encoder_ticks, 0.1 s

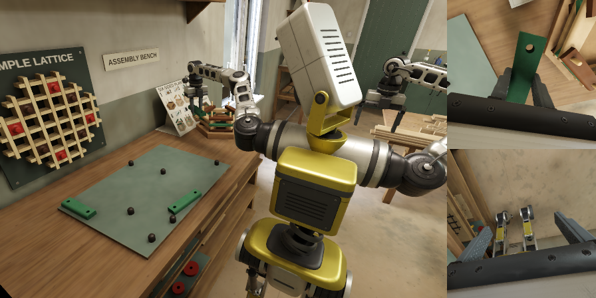R joints 129 39 -99 104 -57 97 -115, 376 -142 296, 0 0 -100, 0 -100 0, 110. L joints 109 26 94 50 69 92 -16, 383 644 199, 0 0 -100, 87 -50 0, 35. Torso joints 402. Base. Camera -599 -15 632, 78 39 -49, 47 -88 3
3512,2487,917,3233,1396,3157,742,110,3291,2342,3114,2619,2834,3094,1870,35,402,0,0,2048

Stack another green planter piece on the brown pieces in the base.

3508,2485,915,3227,1394,3157,738,110,3289,2346,3115,2606,2834,3096,1877,26,402,24,0,2048
